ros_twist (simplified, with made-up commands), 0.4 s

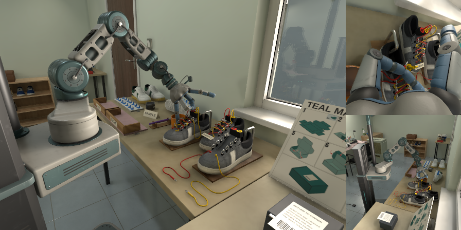R 574 -153 137, 22 -66 -72, -94 -33 1, 0, tips 0 -9 127, 114 0 146, 0 8 127, -114 0 147. Base. Camera -229 -583 456, 77 54 -35, 58 -82 0

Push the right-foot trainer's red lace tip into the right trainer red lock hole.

twist: {linear: {x: -0.013, y: 0.024, z: 0.038}, angular: {x: 0.51, y: 0.60, z: 0.57}}
gripper: {position: 0.000}
thumb: {thumb_x: 0.000, thumb_y: -0.002, thumb_z: 0.003}
index: {index_x: -0.020, index_y: 0.000, index_z: 0.012}
middle: {middle_x: 0.000, middle_y: 0.004, middle_z: 0.004}
ring: {ring_x: 0.019, ring_y: 0.000, ring_z: 0.011}
cmd_vel: {linear: {x: 0.000, y: 0.000}, angular: {z: 0.000}}
